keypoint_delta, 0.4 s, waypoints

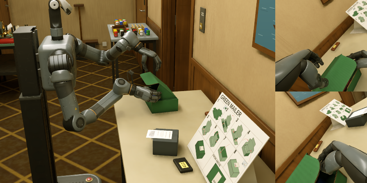R 103 686 1743, 78 29 56, 53 16 -83, 0, tips 18 37 124, 24 53 125, 6 54 125, -13 51 122. L 72 576 1858, 14 99 -5, -97 15 17, 45, tips 16 -16 124, 26 -77 125, 6 -77 124, -15 -77 121. Base. Camera 1605, -1 36 93, 100 2 0

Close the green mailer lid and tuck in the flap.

R502501499500503499496502507t505522492i499492497m500494497r500494497 L494518472498501499507498498t500499500i500500500m500500500r500499500 B500500500
